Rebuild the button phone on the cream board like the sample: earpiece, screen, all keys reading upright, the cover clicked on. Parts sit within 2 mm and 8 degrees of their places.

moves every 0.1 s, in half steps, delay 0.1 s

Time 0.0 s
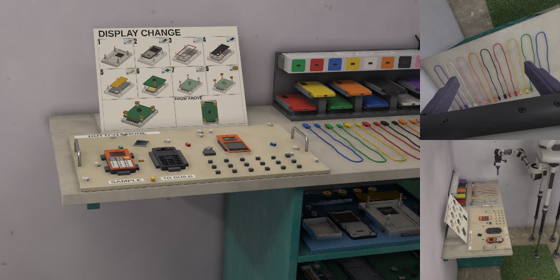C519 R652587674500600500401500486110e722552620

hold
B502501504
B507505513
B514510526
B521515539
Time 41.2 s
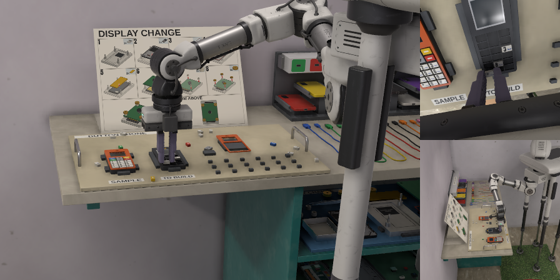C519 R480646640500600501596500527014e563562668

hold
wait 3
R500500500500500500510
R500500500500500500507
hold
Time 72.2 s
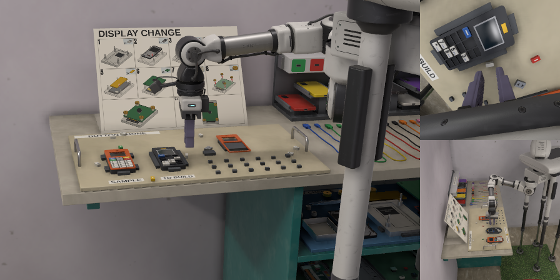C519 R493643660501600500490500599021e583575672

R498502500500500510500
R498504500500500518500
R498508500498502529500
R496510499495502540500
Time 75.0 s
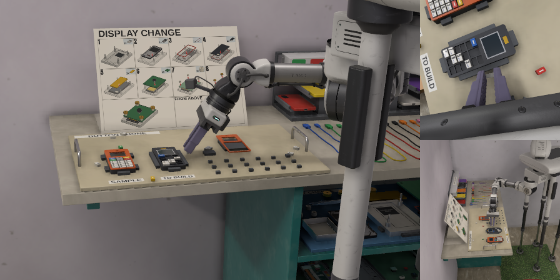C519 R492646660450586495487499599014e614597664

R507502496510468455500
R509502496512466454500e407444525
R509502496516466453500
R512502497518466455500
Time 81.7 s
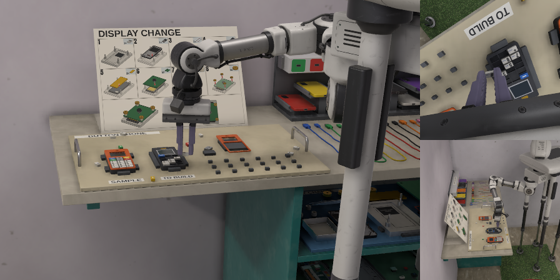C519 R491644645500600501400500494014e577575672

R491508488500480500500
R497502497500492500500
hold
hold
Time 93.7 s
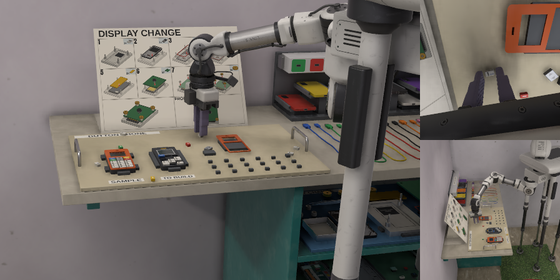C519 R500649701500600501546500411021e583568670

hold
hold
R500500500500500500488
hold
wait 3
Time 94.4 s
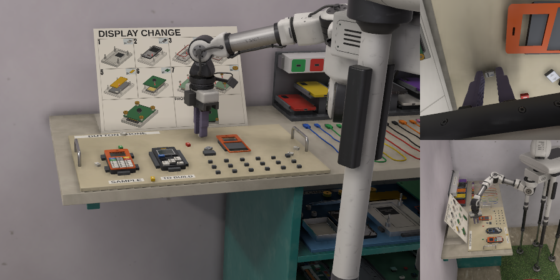C519 R500649701500600501546500411014e583568671

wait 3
R500490500
R497478497500498500500
R492472481500486500500
R483472461500472500500
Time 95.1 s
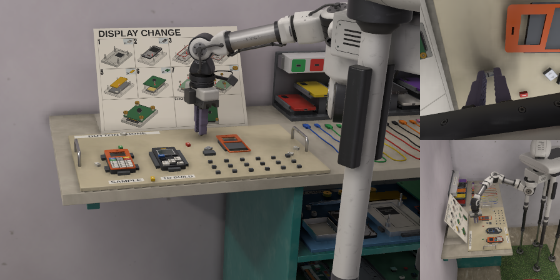C519 R500647701500600501546500411014e583567670

R472478433500450500500
R462484408500432500500
R455492393500422500500
R454498388500418500500e470508503
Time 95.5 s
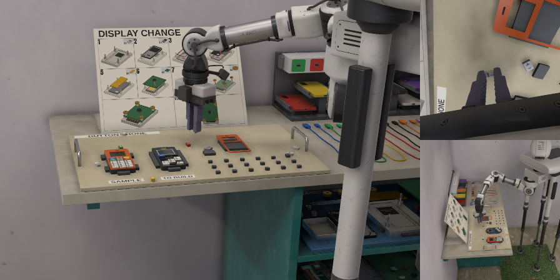C519 R495642687500600501573500431014e581564670

R453500386500416500500e460510503
R454502388500416500500
R455504395498422500500
R462510408498432500500
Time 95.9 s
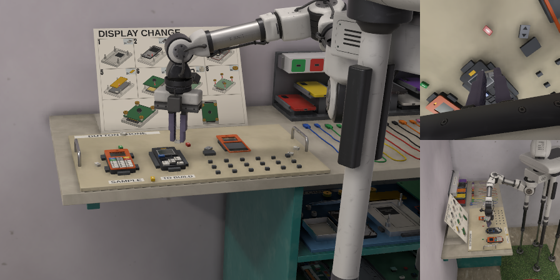C519 R485642664500600502599500485014e573565670

R472512433500450500500
R482512457500468500500
R491508479500484500500
hold
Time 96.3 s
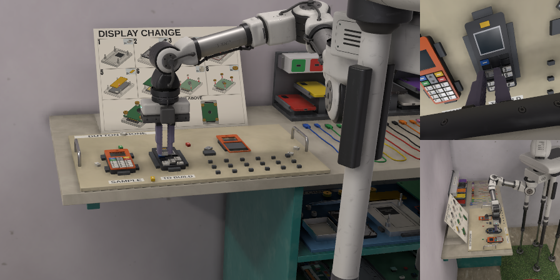C519 R478644649500600501597499524014e564567670

R500500500
hold
hold
R500506500
R500510500
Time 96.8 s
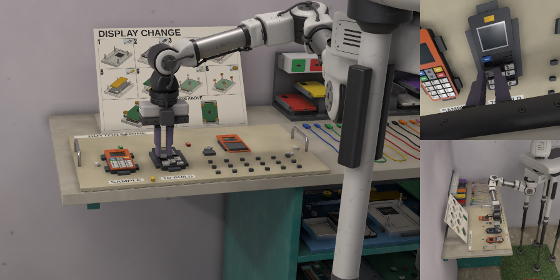C519 R478645648500600501597499526014e564567670

R500512500
R500508500
R500504500
hold
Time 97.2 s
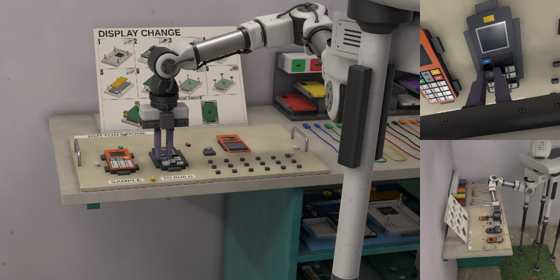C519 R478647648500600502597499526014e564568670

hold
R500500500498500500510
R500500500498500500507
R500500500500500500500
hold
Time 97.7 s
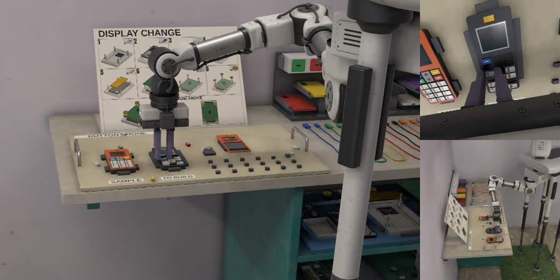C519 R478647648500600501597500526023e564568670

hold
hold
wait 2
R500490500
R504480501
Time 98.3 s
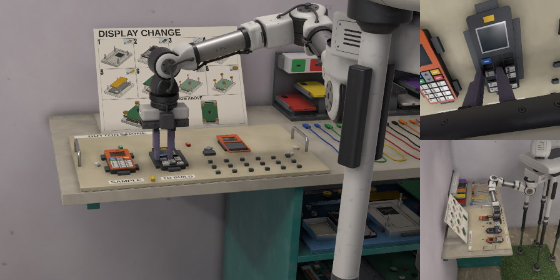C519 R478647648500600501597500526021e564568670

R520474506500504500500
R542478513500508500500
R570484521500516500500
R594488526500520500500
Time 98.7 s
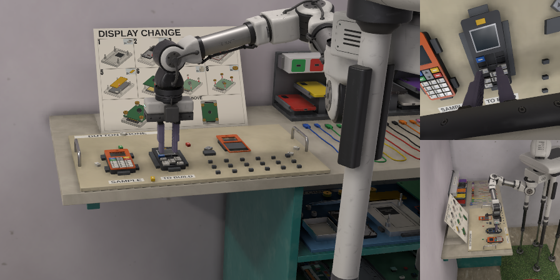C519 R482643649500600501597500523021e569565670

R610492530500524500500
R616498533500524498500
R619500534500524498500
R619500534500526500500e623496464
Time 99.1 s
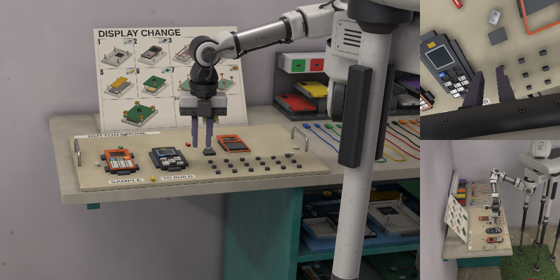C519 R504641655500600501600500507021e591561668

R618500532500526500500
R618502532498524498500
R616500533500524498500
R616500533500526500500
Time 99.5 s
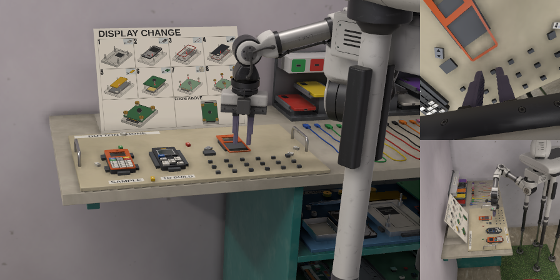C519 R529641663500600501599500489021e617560658

R608502533500524500500
R597506527500520498500
R570508521500514498500
R546508514500510498500
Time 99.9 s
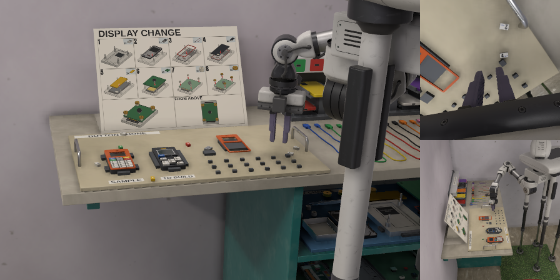C519 R552642669500600501596500472021e636559644

R522506507
hold
hold
hold
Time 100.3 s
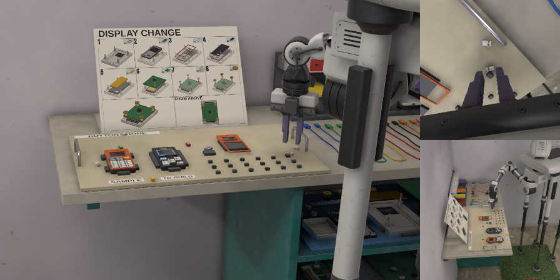C519 R559643671501600500595499468021e640559640

R500512500
R500524500
R498528500
R498526498
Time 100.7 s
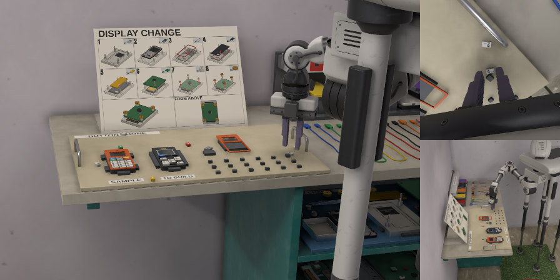C519 R559646671501600500595499468021e640560641

R500520500
R500512500
R500504500
R500502500
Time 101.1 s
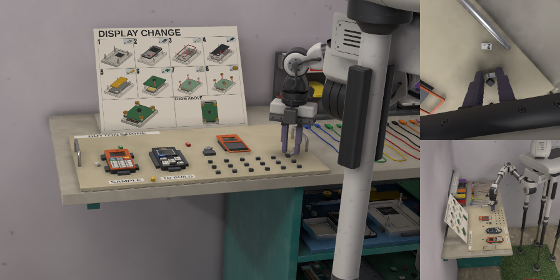C519 R558650671501600500595499468021e639562642

R500500500500502500489
R500500500
hold
hold
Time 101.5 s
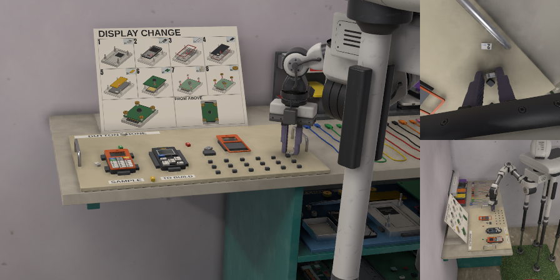C519 R558650671501600500595499467021e639562642

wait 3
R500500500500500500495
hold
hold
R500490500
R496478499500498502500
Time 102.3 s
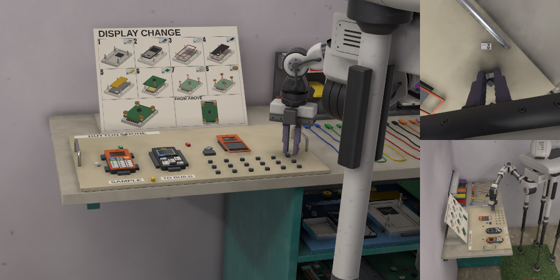C519 R558649671501600500594499467014e639562642

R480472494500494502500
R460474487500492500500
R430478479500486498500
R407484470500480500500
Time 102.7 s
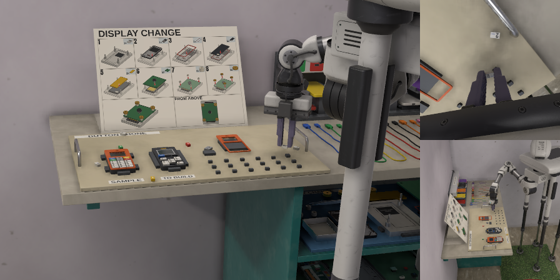C519 R553644669501600501596500472014e637560643

R392492465500476500500e413506569
R385498463500476500500
R383500463500474500500
R383500463500474502500
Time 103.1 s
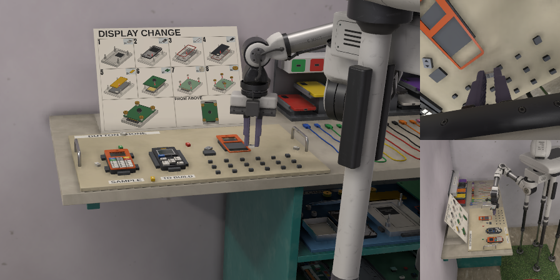C519 R529642662501600501599499488014e619560657

R383500463500476502500
R383500463500476502500
R383500463500474500500
R383500465500476500500
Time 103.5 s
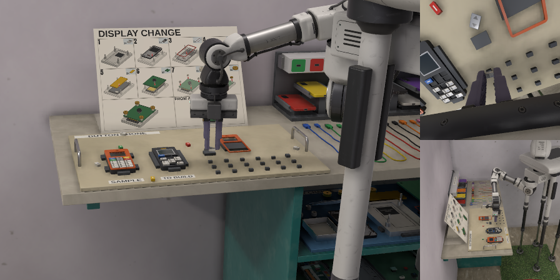C519 R504642654501600501600499507014e594562667

R392504467500478500500
R405510471500480502500
R429512477500484502500
R454510486500490502500
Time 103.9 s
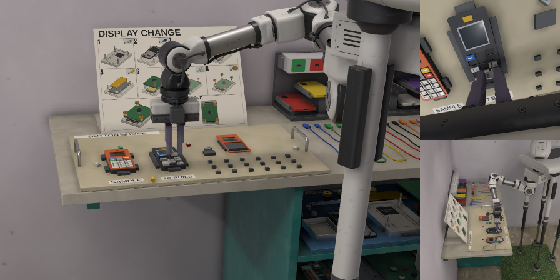C519 R483644647501600501597499523014e570565670

R478506495
hold
R500502500
hold
hold
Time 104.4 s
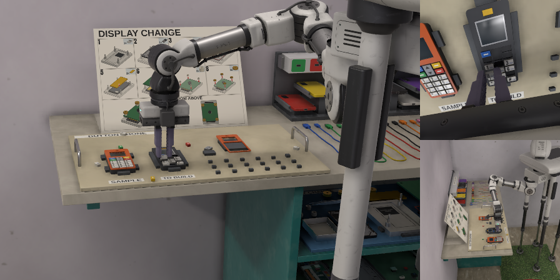C519 R478645646500600501597500525014e564566669

R502504500
R502510500
R500512500
R500508500
